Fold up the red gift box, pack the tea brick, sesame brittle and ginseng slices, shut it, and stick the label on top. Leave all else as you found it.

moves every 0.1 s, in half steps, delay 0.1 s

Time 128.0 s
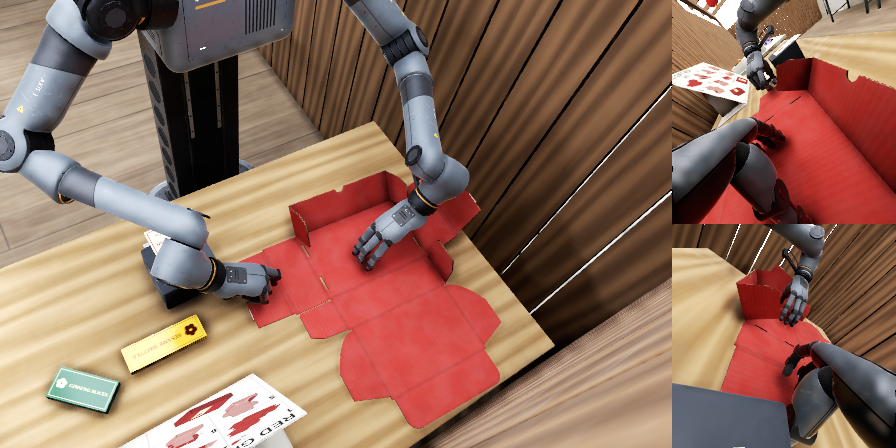C557 R496762368516599502597484516028t517516608i527577609m506544575r487540567e389706403 L562761401498600496580504560096t517513621i529394623m506393624r482393621e570708500

hold
hold
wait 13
R502508495
R500512494
R499514492
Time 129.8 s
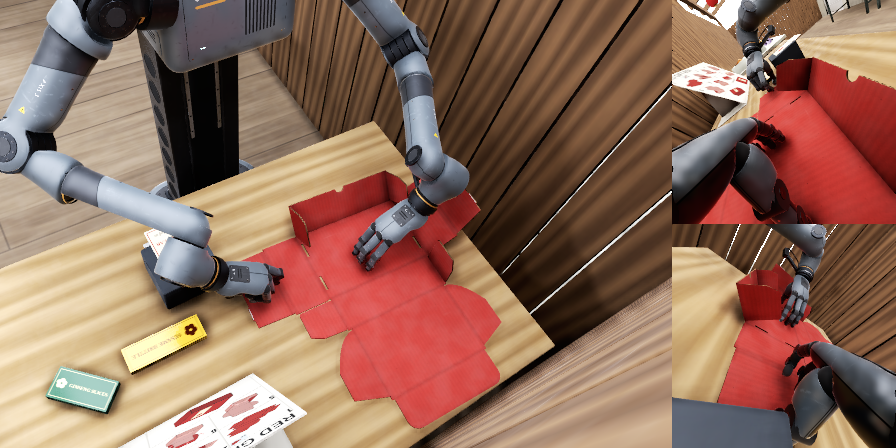C557 R496762368516599502597484516028t517516608i527577609m506544575r487540567e390706403 L562761401498600496580504560096t517513621i529394623m506393624r482393621e570708500

R499514492
R502504495
hold
Rt499499500
hold
hold
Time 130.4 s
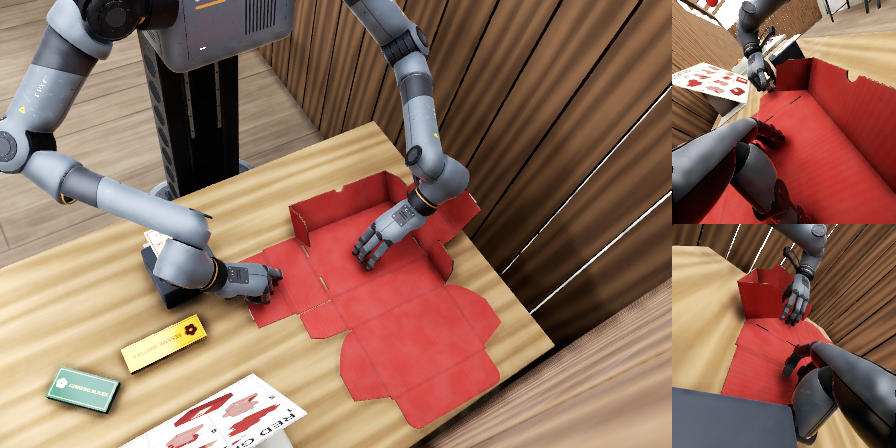C557 R496763368516599502597484516029t517515608i527577609m506544575r487540567e390706403 L562761401498600496580504560096t517513621i529394623m506393624r482393621e570708500

hold
R513504502
R521504506
R520504504
R515506501
hold
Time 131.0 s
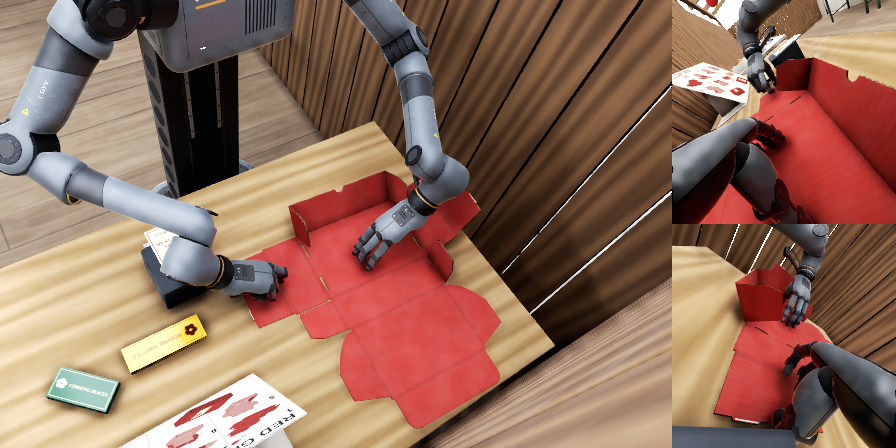C557 R499763370516599502597484516029t517515608i527577609m506544575r487540567e391707403 L562761401498600496580504560096t517513621i529394623m506393624r482393621e570708500

hold
Rt501500500
hold
hold
hold
Lm500503502
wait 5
Rt500499501
hold
hold
R502504495
R502498495
R499492492502502499500
R476494479
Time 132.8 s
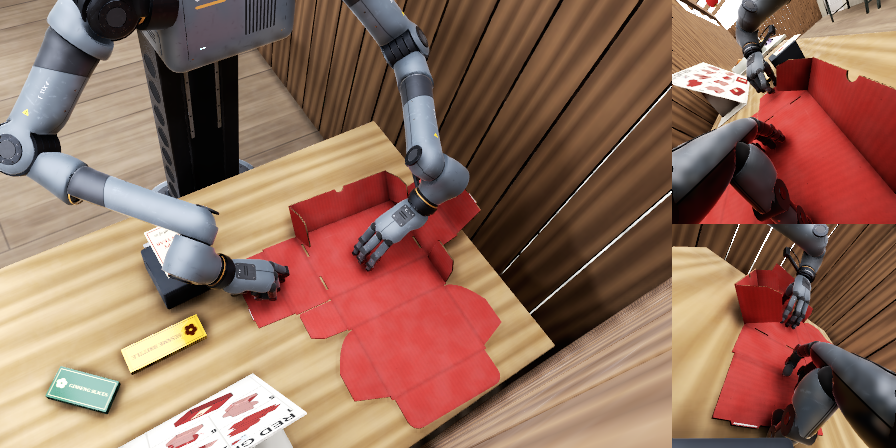C557 R499762370515599502597484516029t517515609i527577609m506544575r487540567e391707403 L562761401498600496580504560096t517513621i529394623m506393624r482393621e570708500

R456500469t500500499
R466502474
R489504487
hold
hold
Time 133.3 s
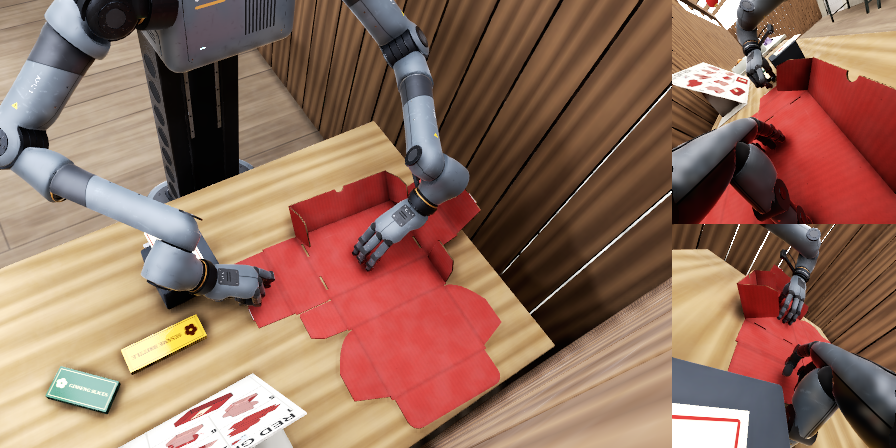C557 R492761366516599502597484516029t517515608i527577609m506544575r487540567e387704403 L562761401498600496580504560096t517513621i529394623m506393624r482393621e570708500

hold
Lm500503503
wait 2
R502510495
R502514495 Lm500502502
R502516495
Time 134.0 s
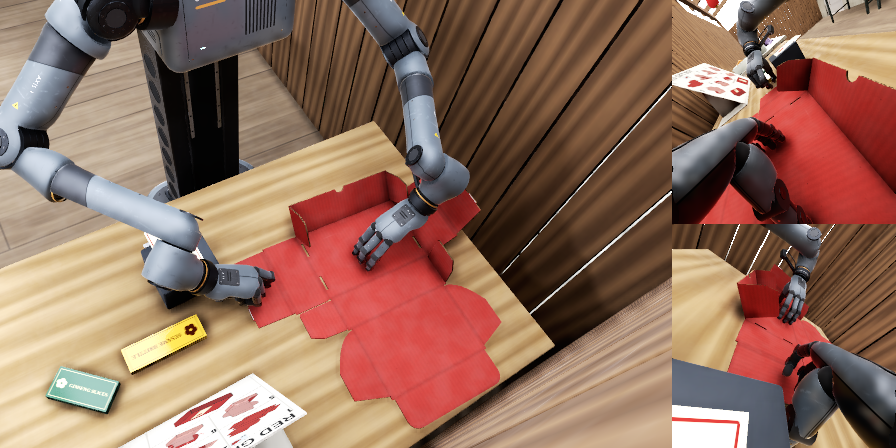C557 R492761366516599502597484516029t517515608i527577609m506544575r487540567e387705403 L562761401497600496580505560096t517513621i529394623m506393625r482393621e570708500

R502516495 Lm500502501
R502516495
R502516495
R502504495
Lt499495501
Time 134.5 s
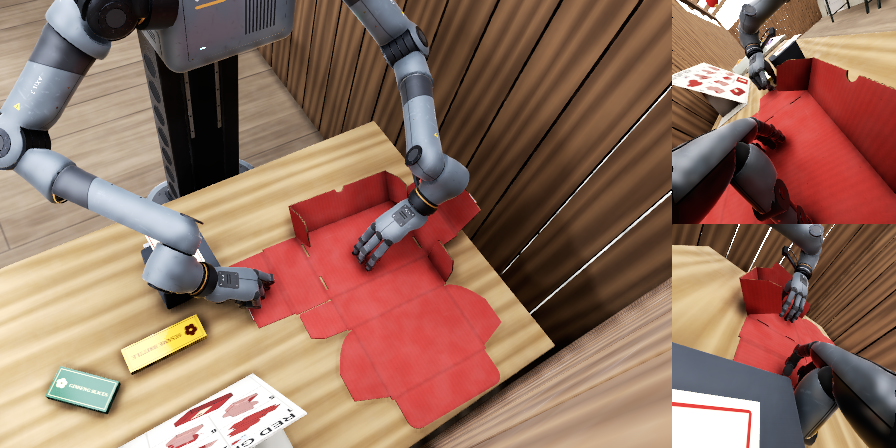C557 R492763366516599502597484515029t518515608i527577609m506544575r487540567e387705404 L562761401498600496580504560096t517513621i529394623m506393625r482393621e570708500

R504504494
hold
hold
hold
R520504504
R533506510
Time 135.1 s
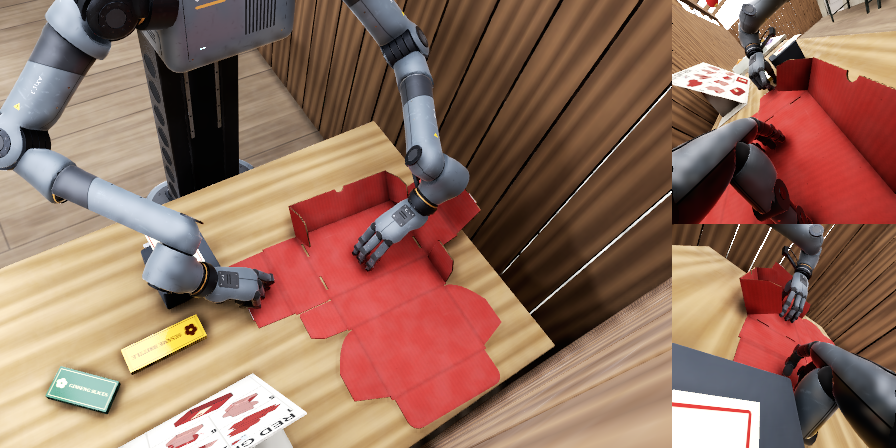C557 R492763366516599502597484515029t517515608i527577609m506544575r487540567e387705404 L562761401498600496580504560096t517513621i529394623m506393624r482393621e570708500

R531506511
R518506504
R511506501
hold
Rt501501500 Lt500494501
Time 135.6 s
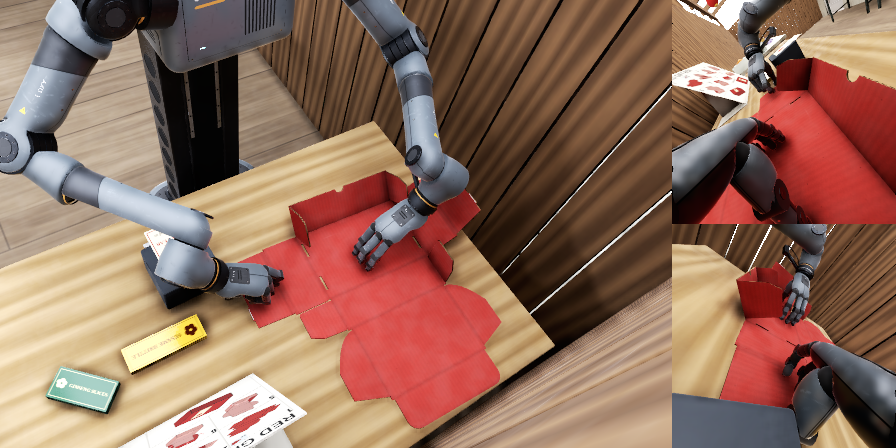C557 R497763368515599502598484516030t517514608i527577609m506544575r487540567e390707403 L562761401498600496580504560096t517513621i529394623m506393624r482393621e570708500

R508506497t501502500
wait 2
R508502499
R510498499t501503499
R512490498
R513482500t502503498
R518474502t502504498
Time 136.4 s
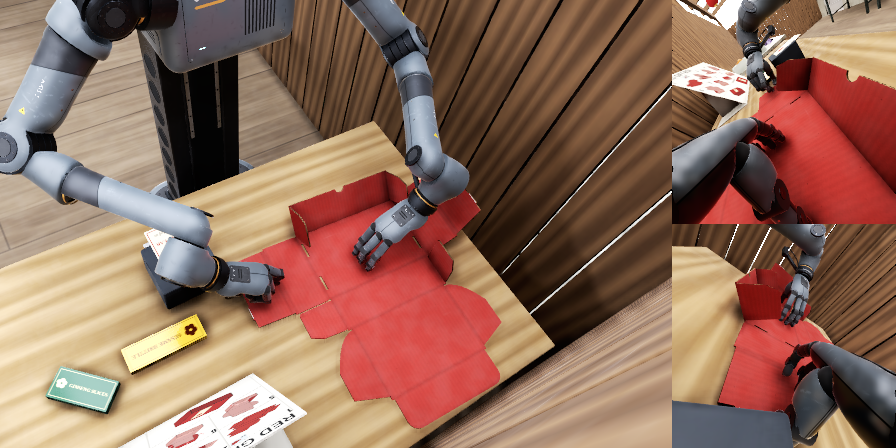C557 R497761368515599502598485516030t516514609i527577609m506544575r487540567e390706403 L562761401498600496580504560096t517514621i529394623m506393624r482393621e570708500

R521470506
R526466508t502505497
R531464511 Lm500501502
R539466514t503505497
R544472517 L501538502
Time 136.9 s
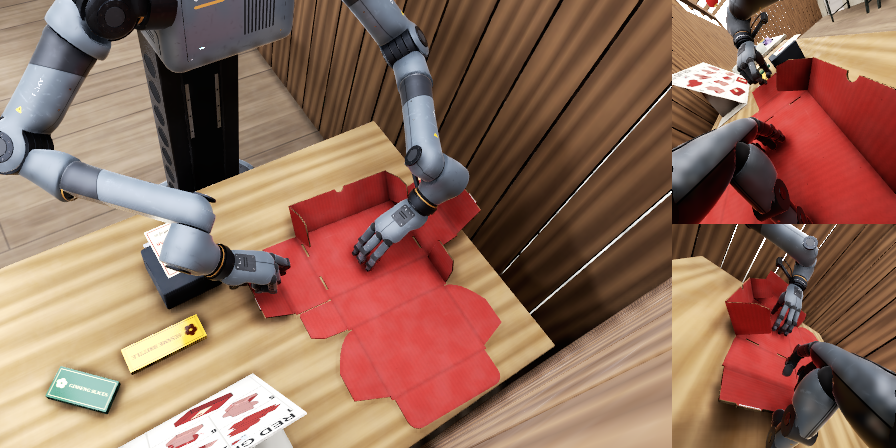C557 R500750370515599502598485516029t517515608i527577609m506544575r487540567e391704400 L562761401498600496580504560096t517513621i529394623m506393624r482393621e570708500

R546480518 L501540502
R539490514
R508494497 Lt500495501
R474500479t500499500
R456524469t499497501
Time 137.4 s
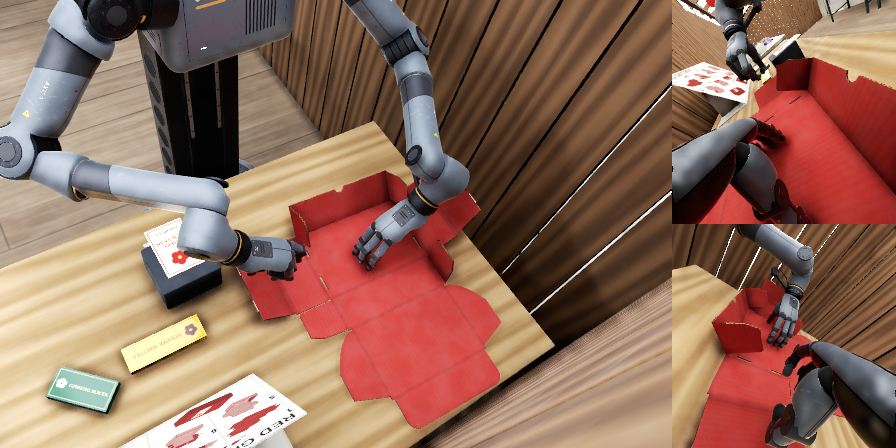C557 R505745373515599502598484516025t519519606i527577609m506544575r487540567e393705399 L562761401498600496580504560096t517513621i529394623m506392625r482393621e570708500

R453552467t498496502 L499540503
R462574471
R476580479
R492562490
R503538497
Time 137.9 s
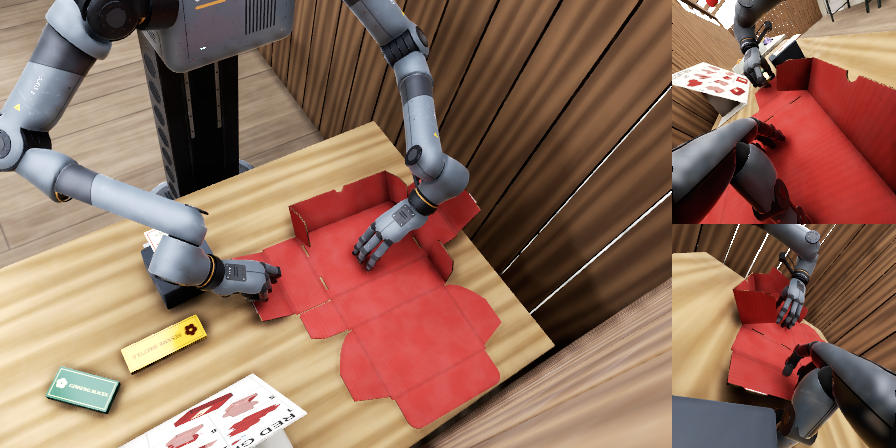C557 R495760367516599503597484516029t517515608i527577609m506544575r487540567e388705402 L562761401498600496580504560096t517513621i529394623m506393625r482393621e570708500

R515518501 Lt501495501
R520508504
R522494507498498501500i500501500
R521484512494494500500 Lm500502501
R522474514491492499500
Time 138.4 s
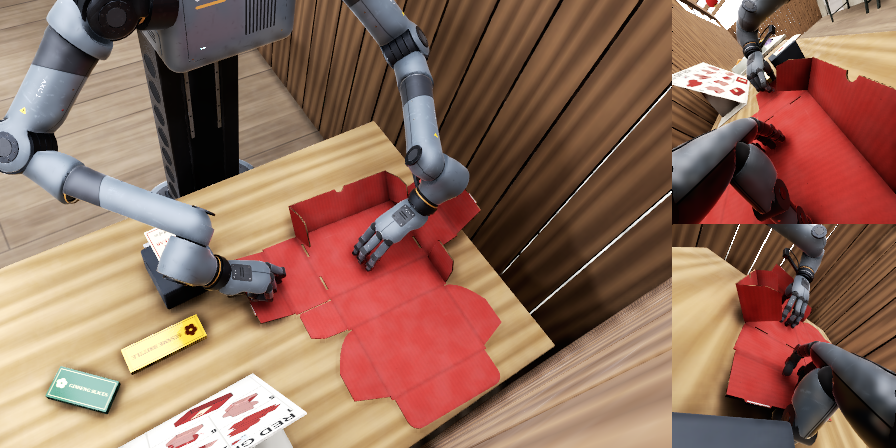C557 R499761370516599501597484518029t517515608i527578609m506544575r487540567e390706403 L562761401498600496580504560096t517513621i529394623m506393624r482393621e570708500

R526468514489492499500
R534462518489490498500 Lm500502502
R537460521490488497500
R529462516494488494500 Lt500495501
R516466509497488492500t500500499
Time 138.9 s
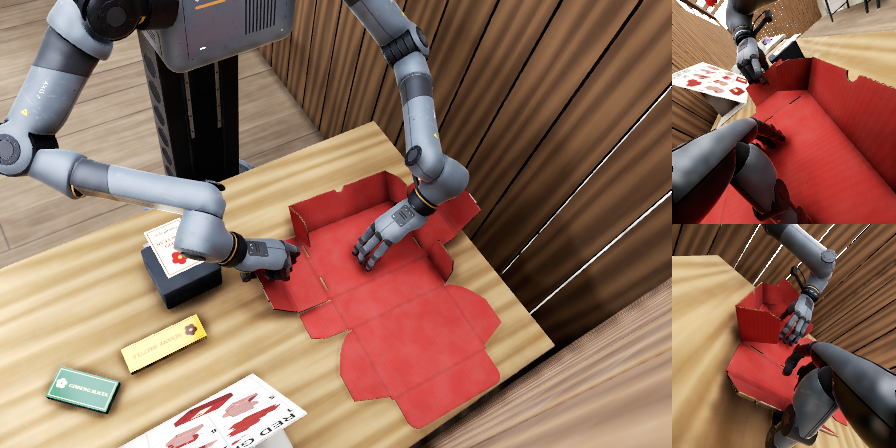C557 R505750375520598493594483529030t517515608i527578609m506544575r487540567e391706401 L562761401498600496580504560096t517513621i529394623m506393624r482393621e570708500

R507480502
hold
Lm500502503
hold
Rt500501500
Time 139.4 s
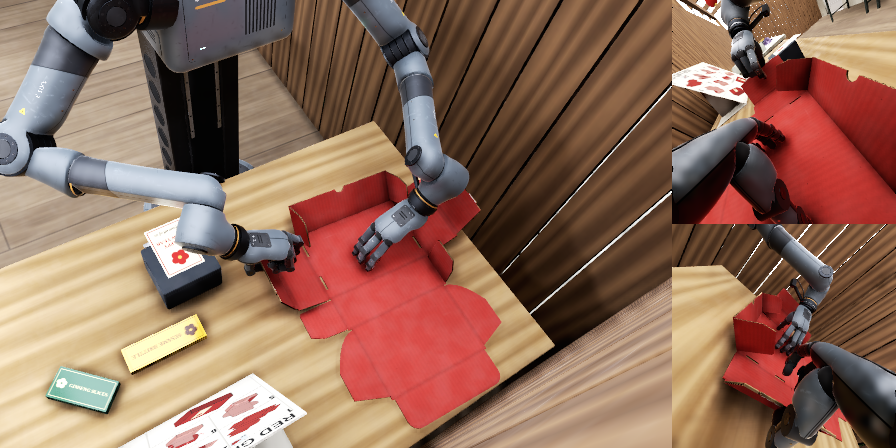C557 R506747376522597493593481532029t517515608i527578609m506544575r487540567e391705400 L562761401498600496580504560096t517513621i529394623m506393624r482393621e570708500

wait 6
Rt500500499
hold
Lm500501501
hold
Rt500499500
hold
L501540502
hold
hold
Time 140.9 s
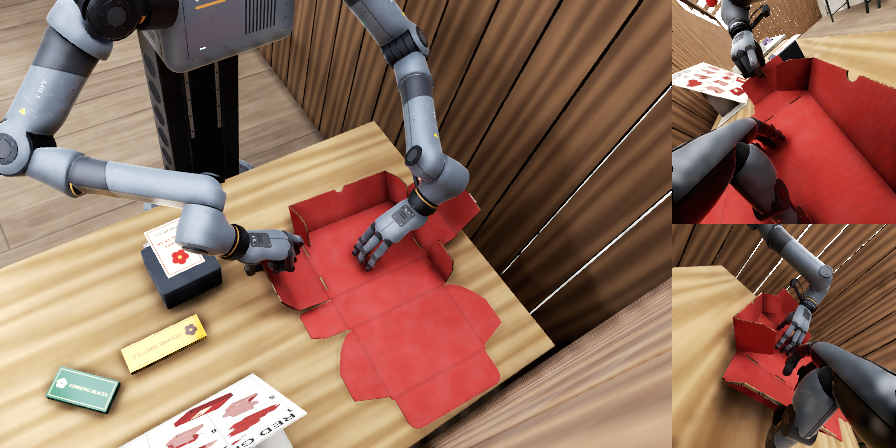C557 R506747376522597493593481531030t517515608i527578609m506544575r487540567e391705400 L562761401498600496580504560096t517513621i529394623m506393624r482393621e570708500

hold
Ri500499500
Ri500495500
hold
Ri499495500
Ri499495500
Ri499495500
Ri499495500
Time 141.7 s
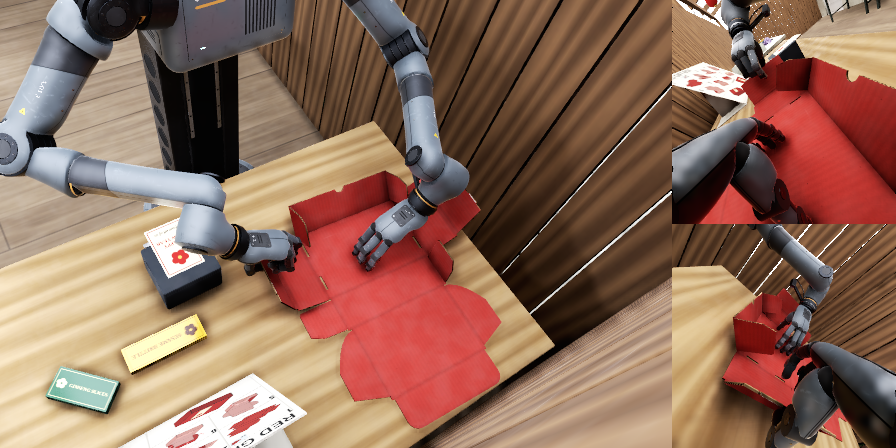C557 R506747376522597493593481531026t517515608i526570609m506544575r487540567e391705400 L562761401498600496580504560096t517513621i529394623m506393624r482393621e570708500

Ri499495500 Lm500501502
Ri499495500
Ri499495500
Ri499495500 Lt499495501
Ri499495500
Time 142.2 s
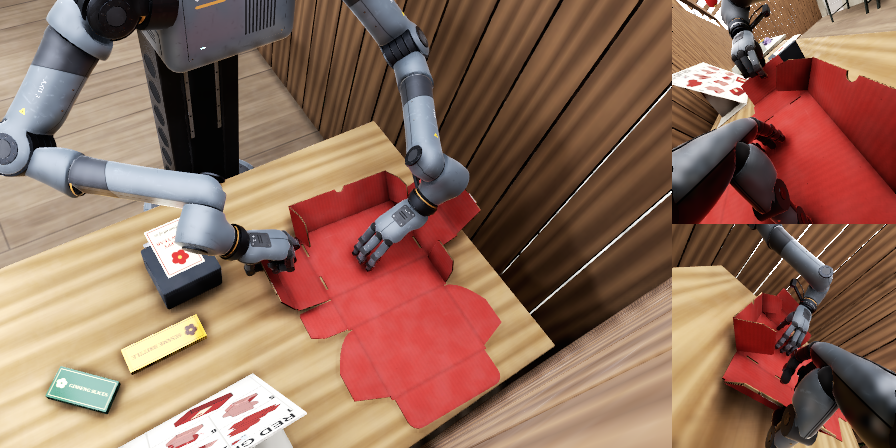C557 R506747376522597493593481531022t517515608i525563609m506544575r487540567e391705400 L562761401498600496580504560096t517513621i529394623m506393624r482393621e570708500

Ri499494500
Ri499494499
Ri499494499
Ri499495500
Rt500502500i500499500
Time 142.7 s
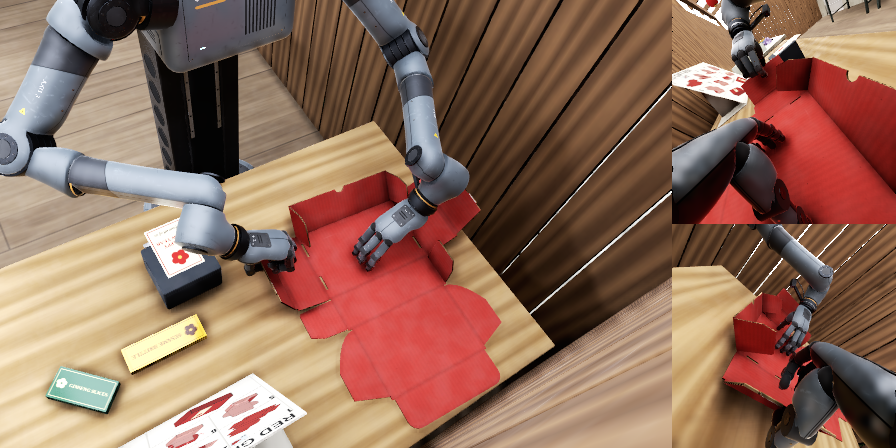C557 R506747376522597493593481531017t517515608i525553609m506544575r487540567e391705400 L562761401498600496580504560096t517513621i529394623m506393624r482393621e570708500

Rt501507499i500497497m500500498r500500498
Rt501513498i500492493m500500497r500500497
Rt501516496i499488491m500500497r500500497
Ri500492494m500500497r500500497
Rt501513496i499491497m500500497r500500497
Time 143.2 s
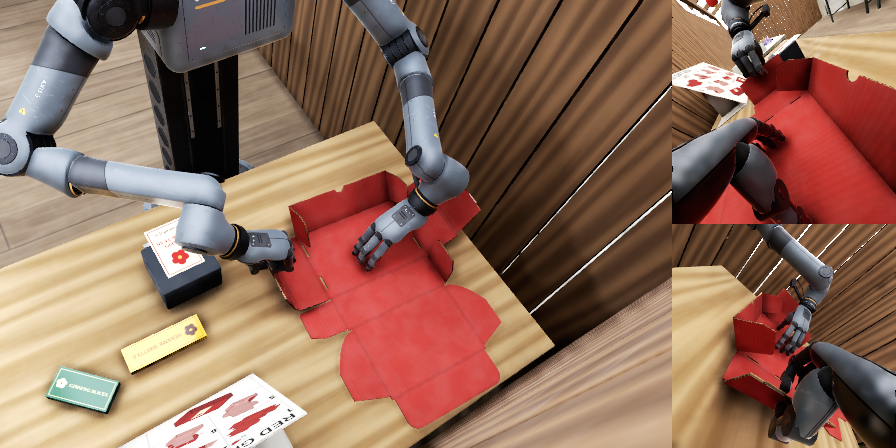C557 R506747376522597493593481531000t518528606i524544602m506544572r487540564e391705400 L562761401498600496580504560096t517513621i529394623m506393624r482393621e570708500

Rt501513495i499489496m500500497r500500497
R509500497501498502500t501513494i499488494m500500497r500500497
R516494499498498507500t501515492i499488491m500500497r500500497
R527484506496498514500m500500497
R539474510494500519500m500500497r500501498
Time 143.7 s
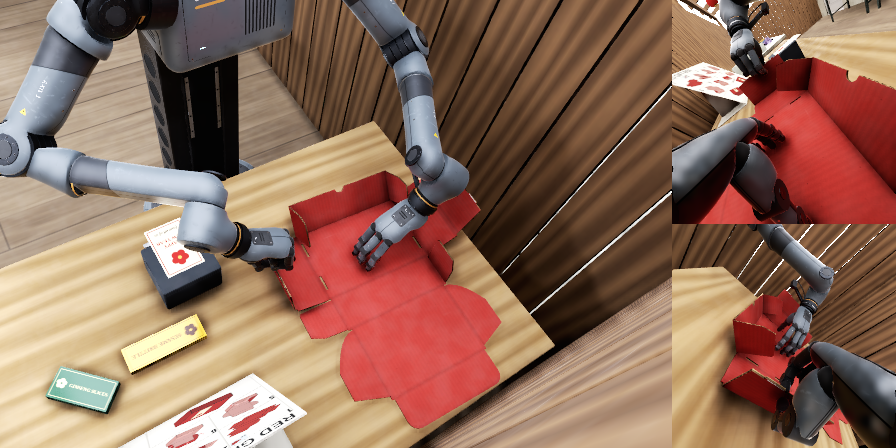C557 R507745377519598492593484533000t518530608i524544605m506544567r487540559e394705398 L562761401498600496580504560096t517513621i529394623m506393624r482393621e570708500

R550468517492500526500
R558466522491500530500 Lt500495501
R568470525491500530500m500501499r500501499
R574476530491502530500
R576486531489502531500i499487488r500501499
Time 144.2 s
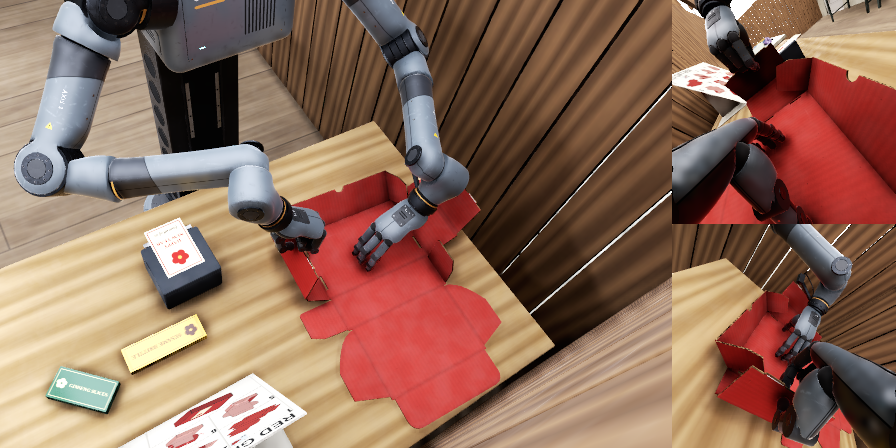C557 R519736384495599484594510533000t517530608i524545606m506545564r487542557e416703387 L562761401498600496580504560096t517513621i529394623m506393624r482393621e570708500

R576498531489500531500
R563508523494500525500 Lm500501502
R547514514498500518500
R527514504499500509500
R511512494t503514493
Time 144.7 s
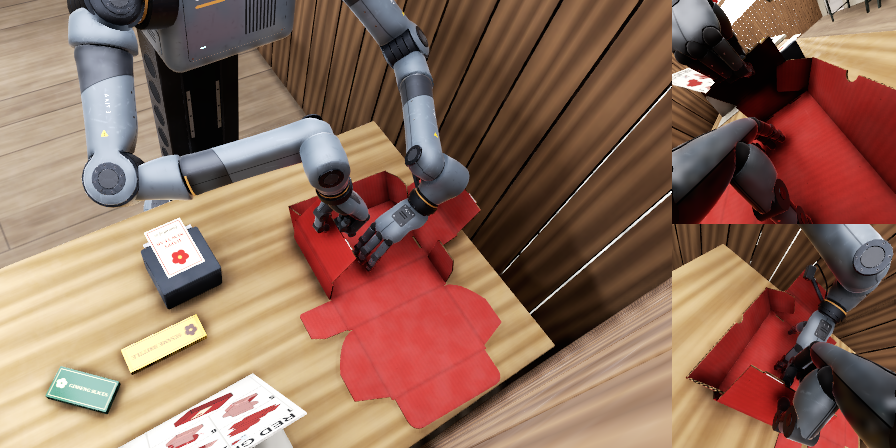C557 R532734392474594476589533531000t517530608i524545606m506545564r486542556e438699385 L562761401498600496580504560096t517513621i529394623m506392625r482393621e570708500

R480506477504500488500 Lm500502502
R448498461509500476500
R435502452511500475500
R441508457510500480500
R448510461507500483500
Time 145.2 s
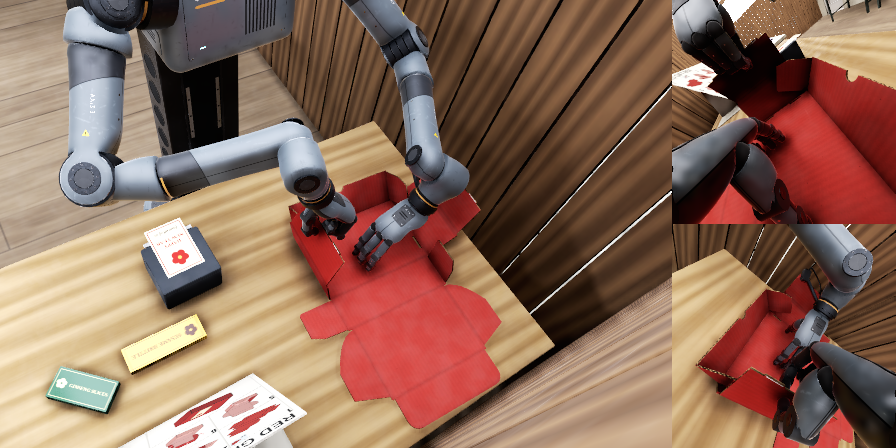C557 R523733386486597480592520532000t517530608i524544606m506545564r486542556e420701386 L562761401498600496580504560096t517513621i529394623m506393625r482393621e570708500

R451512462506500485500 Lm500502502
R441522457507500478500
R428536451511500471500e392506549
R444530460507500478500
R475514477
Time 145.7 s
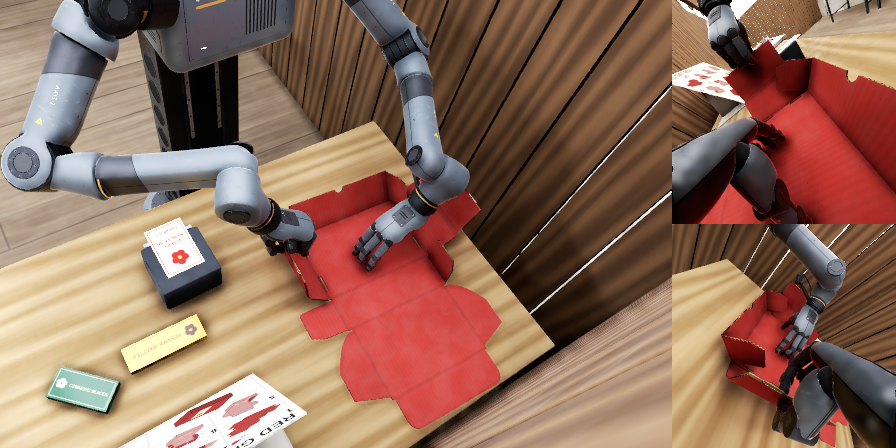C557 R510737379505599487594500533000t517529609i524545606m506545564r486542556e400702392 L562761401498600496580504560096t517513621i529394623m506393625r482393621e570708500

Rt504515491i499486488
hold
hold
Lm500504502
Lm500504501
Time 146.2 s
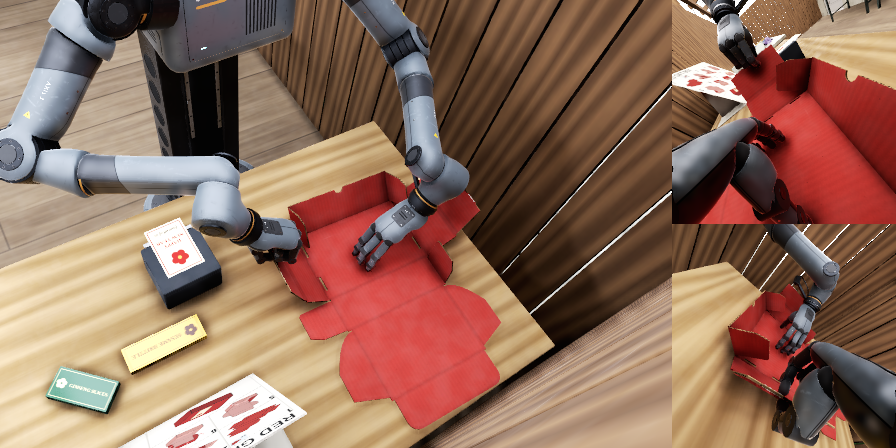C557 R507739377509599488594496533000t517529610i524545606m506545564r486542556e396702395 L562761400498600496580504560096t517512621i529394623m506392625r482393621e570708500

hold
hold
Lm500505502
hold
hold
Lt499496501
hold
Lm500506503
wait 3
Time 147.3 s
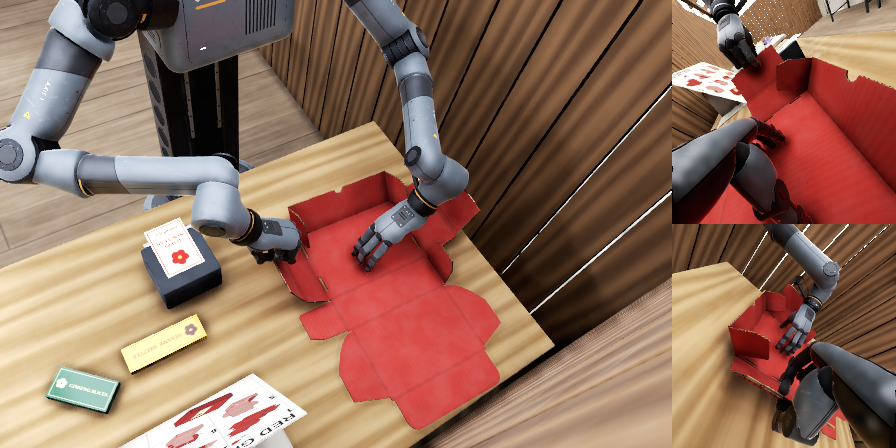C557 R506739377508599488594496533000t517529610i524545606m506545564r486542556e396702395 L562761400498600496580504560096t517513621i529394623m506392624r482393621e570708500

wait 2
Rt504515492 Lm500506502
Rt502507497i499493495
Rt500499500i500499500
R502498493i500501501
Rt500499499i500502500
Rt500498499i500502500
R502498493503500501500t500497499i500503500
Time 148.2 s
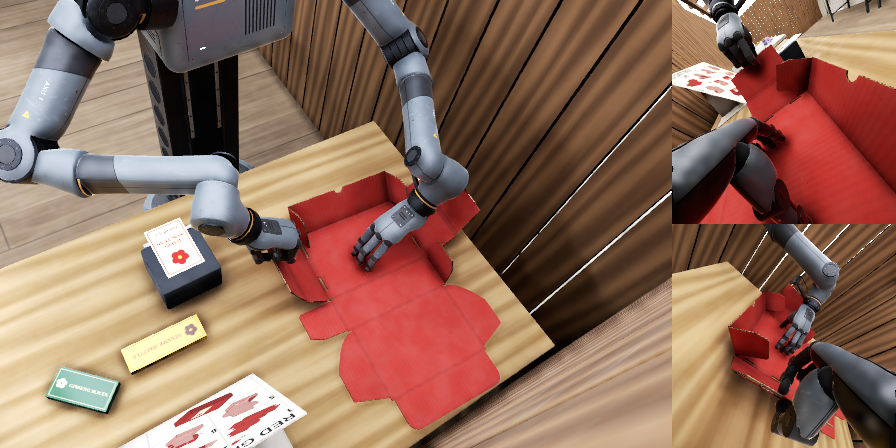C557 R506738376508599488594496533002t517527610i524547607m506545564r486542556e395702395 L562761400498600496580504560096t517513621i529394623m506393624r482393621e570708500

R496468482t500494499i501514502m500499504r500499504
R494436464502500499500t501491499i502518502m500498507r500499505
R505436435504502499500t501488501i502519501m500498508r500499505
R518456411508506497500t500489505i502518500m500500506r500499506
R528470402508506497500t500494503i501513500m500501504r500499505
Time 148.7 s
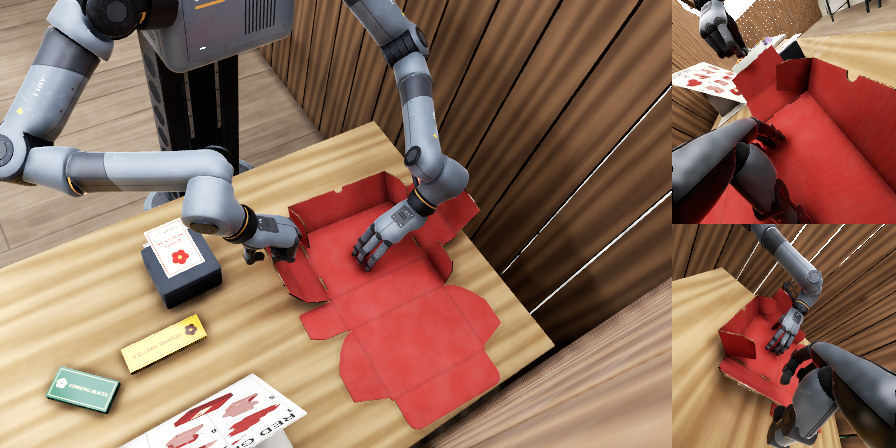C557 R505727370509599489595495532021t517517609i526565609m506543570r487541561e396697391 L562761400498600496580504560096t517513621i529394623m506393624r482393621e570708500

R531474399508506497500t500499500r500499504 Lt499495501
R534484402508508497500t500503496
R540502412508508497500t500504496m500500501r500500501
R542542450508508497500
R543580490507508496500
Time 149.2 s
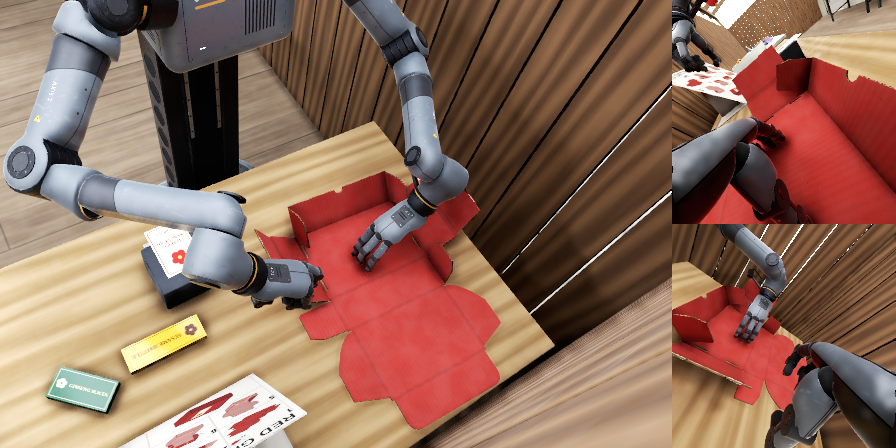C557 R514722344511599496596490525030t517514608i527578609m506544575r487540567e413694382 L562761400498600496580504560096t517513621i529394623m506393624r482393621e569708500

R544600510505506496500 L502540506m500506503
R543602515505506496500
R542602517506506498500
R540604518506506498500
R532606514503506497500
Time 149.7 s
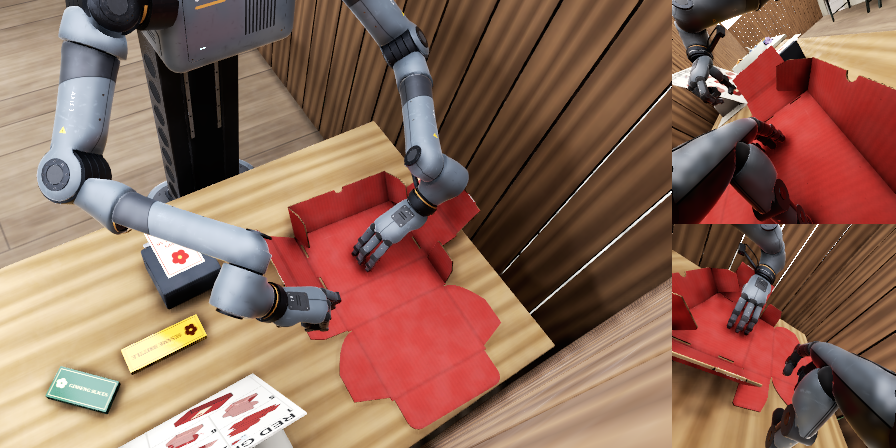C557 R525746348514599502597486519029t517515608i527578609m506544575r487540567e421704388 L562761400498600496580504560096t517513621i529394623m506393625r482393621e569708500

R522600507503504497500
R510568503502502499500
R504528499
Lm500507502
R503506497
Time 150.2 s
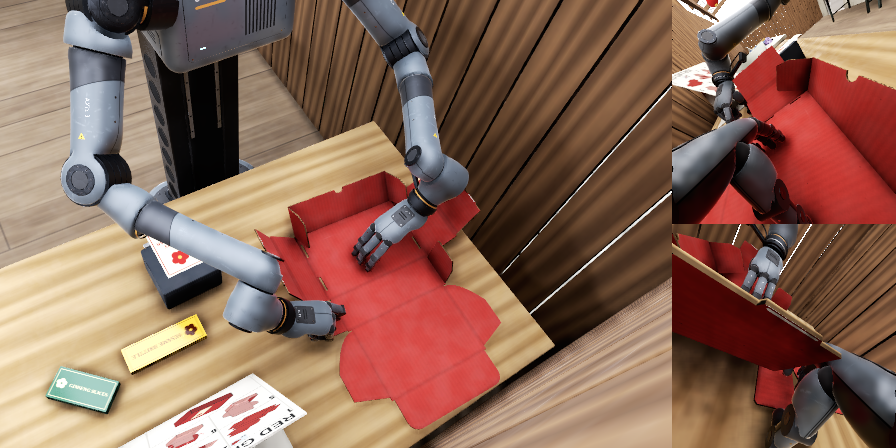C557 R528762351516599503597484516029t517515608i527578609m506544575r487540567e425708391 L562761400498600496580504560096t517513621i529394623m506393625r482393621e569708500

hold
hold
R505506496
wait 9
Lt500495501m500507502
hold
hold
hold
hold
R503506497
R503510497
R504516494
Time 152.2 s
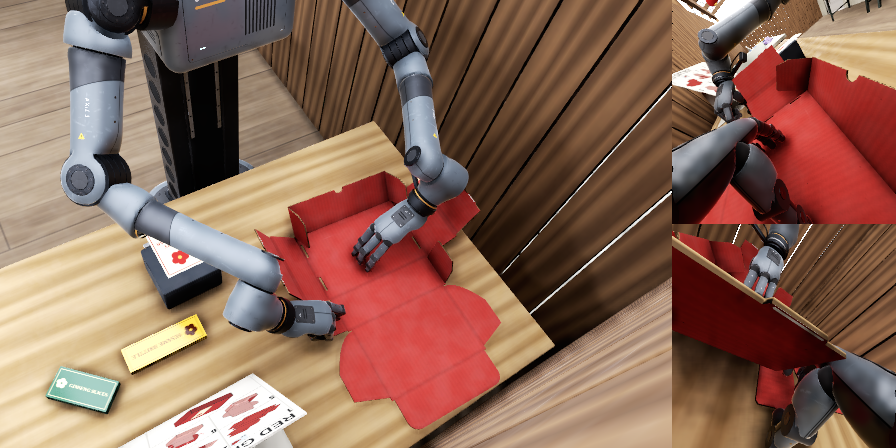C557 R528762351516599503597484516029t517515608i527578609m506544575r487540567e425708391 L562761400498600496580504560096t517513621i529394623m506393624r482393621e569708500

R504518494
R502516495
R503506497
hold
hold
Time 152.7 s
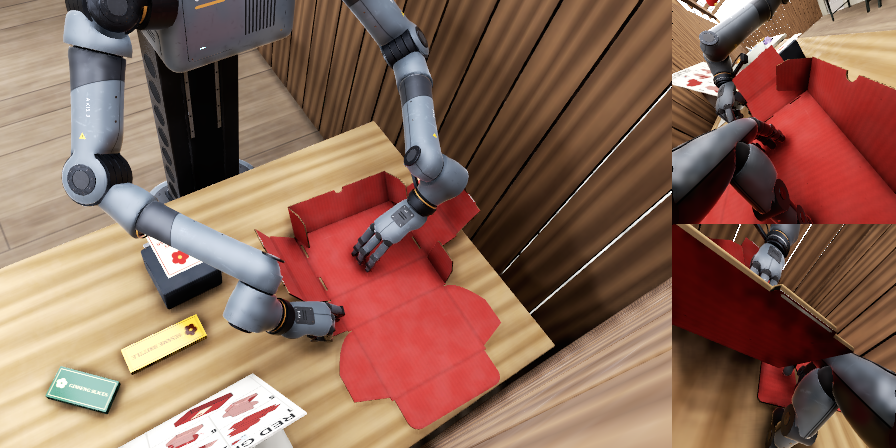C557 R528763351516599503597484516029t517516608i527578609m506544575r487540567e425708391 L562761400498600496580504560096t517513621i529394623m506393624r482393621e569708500

Lm500507503
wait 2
R513506502
R521506506
R521506506t500499500
R516506503
hold
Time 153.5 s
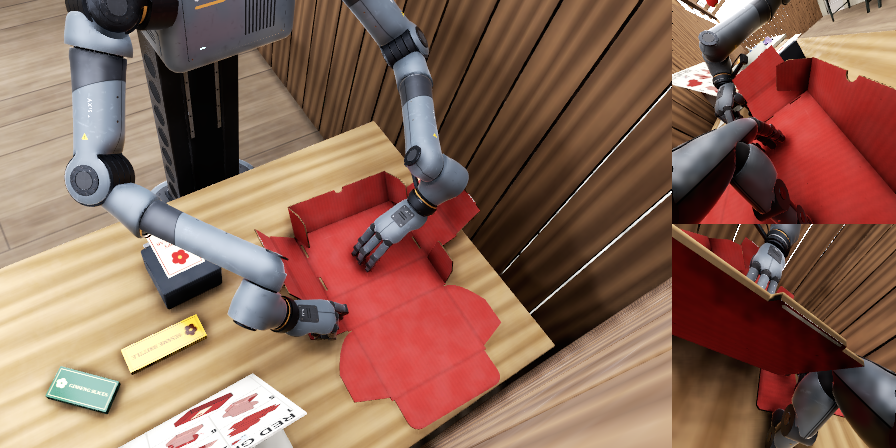C557 R530763352515599503597484516030t517514608i527578609m506544575r487540567e426708391 L562761400498600496580504560096t517513621i529394623m506393625r482393621e569708500

R513508500t500502500
Rt501502500
R513508500t501503500 L502540506
R513508500t501503499
hold
Rt501504499
R513506500 Lm500507502
R511502496
R511498496t501505498
R512490498499502498500t501505498
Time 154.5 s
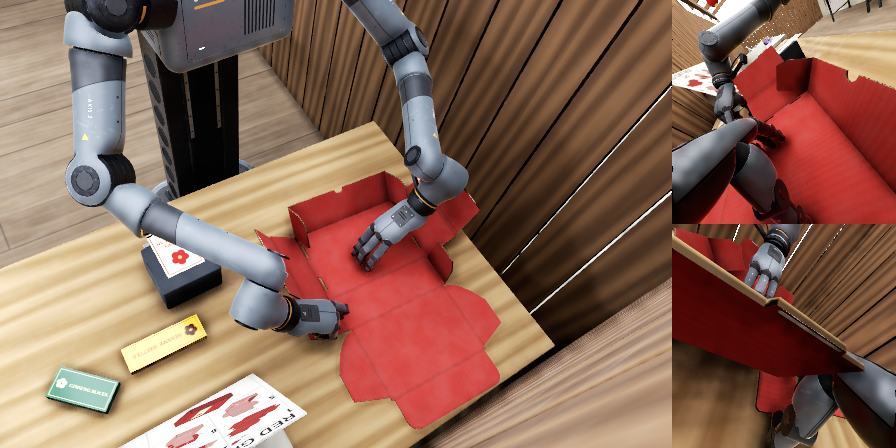C557 R530763352515599503597485516031t517513609i527578609m506544575r487540567e427708391 L562761400498600496580504561096t517513621i529394623m506393624r482393621e569708500

R513482500 L502540506
R518476502
R523474505t501504498
R525470506
R529470509
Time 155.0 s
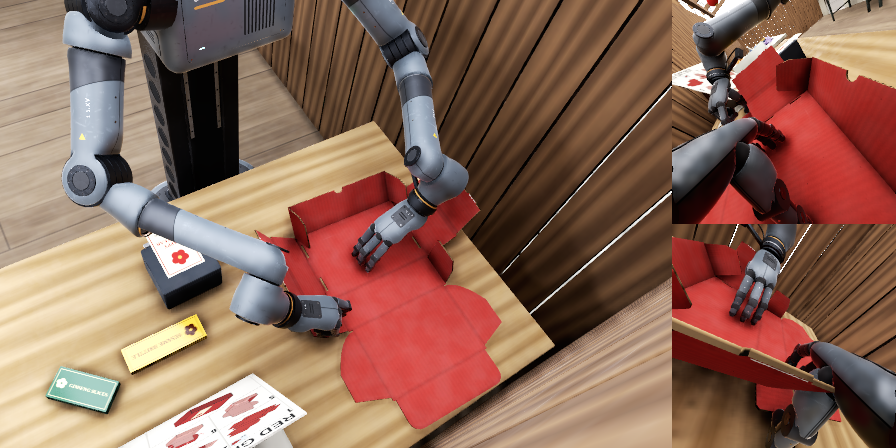C557 R531758352515599502597484516030t517515608i527578609m506544575r487540567e426707390 L562761400498600496579504561096t517513621i529394623m506393624r482393621e569708500

R534472512t501504498
R518484504t501504498 Lm500506503
R494504489
R476536479
R473562477t500499500 L502542506
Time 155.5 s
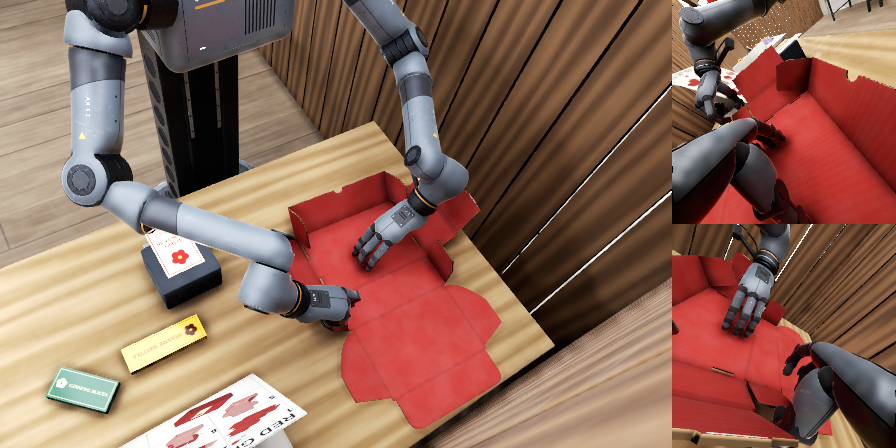C557 R533751353516599502597484516026t518519606i527578609m506544575r487540567e426706389 L562761400498600496579504561096t517513621i529394623m506393625r482393621e569708500

R482564485t499497501 Lm500507502
R497548492t499496502 L499540504
R510526499
R518510504 Lm500507502
R519496506
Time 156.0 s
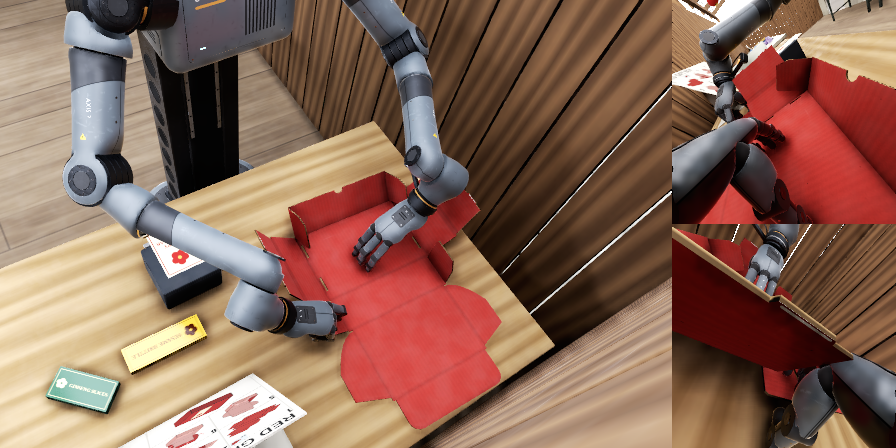C557 R530763351516599503597484516029t517515608i527578609m506544575r487540567e426708391 L562761400498600496579504561096t517513621i529394623m506393625r482393621e569708500

R517484507 L502540506t499495501
R517474507
R521472506
R531472511 L502540506
R542468517
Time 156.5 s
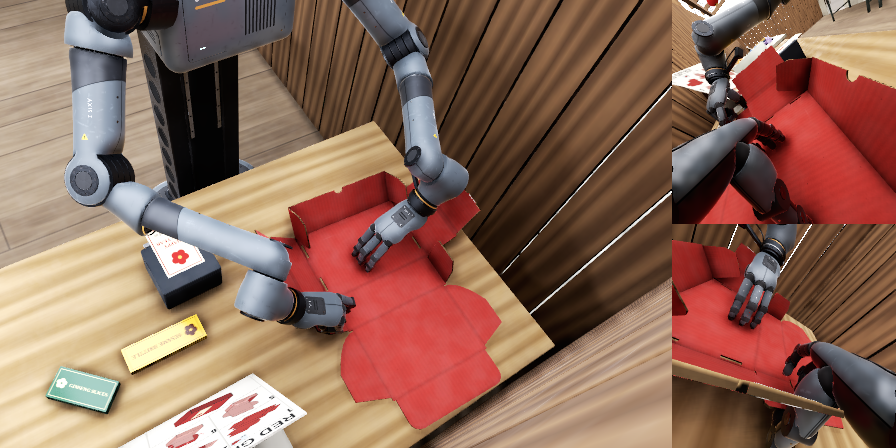C557 R533757354516599502597484516029t517515608i527578609m506544575r487540567e426708391 L562761400498600496579504561096t517513621i529394623m506393624r482393621e569708500

R551470521
R559478524
R562490527t501500499 Lm500506503
R562500527
R562512526
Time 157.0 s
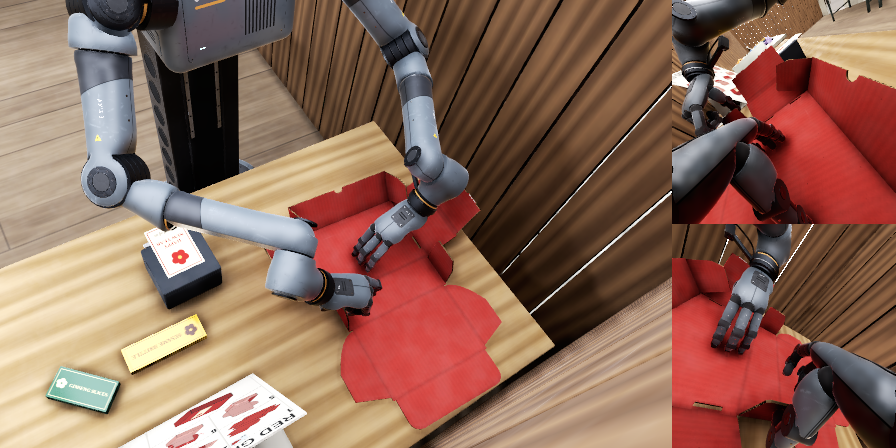C557 R545750361516599502597484516029t517515608i527578609m506544575r487540567e434706390 L562761400498600496579504561096t517513621i529394623m506393624r482393621e569708500

R559524524
R549536521
R542546517
R532546512
R523544507
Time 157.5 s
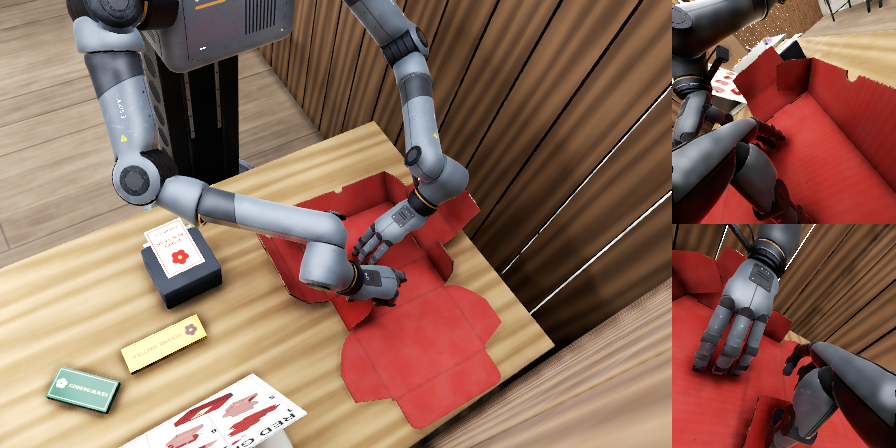C557 R559755368516599502597484516029t518515608i527578609m506544575r487540567e446707394 L562761400498600496579504561096t517513621i529394623m506393625r482393621e569708500

R513534500t499500500
Lm500506502
Lt498495501
hold
hold
Rt500499500
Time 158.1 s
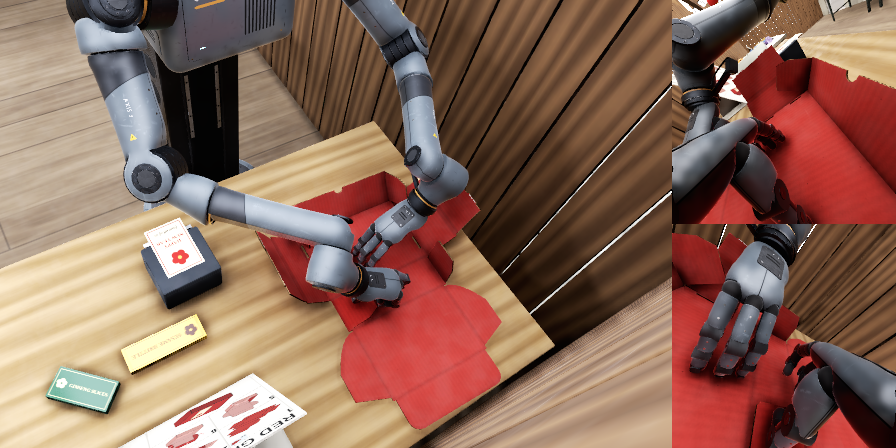C557 R561760370516599502597484516029t517516608i527578609m506544575r487540567e449707396 L562761400498600496579504561096t517513621i529394623m506393625r482393621e569708500

L502540506
hold
R497496491
R484470484t499498500
R466452474502500499500
R450454466
R443472462t500501500
R440490459
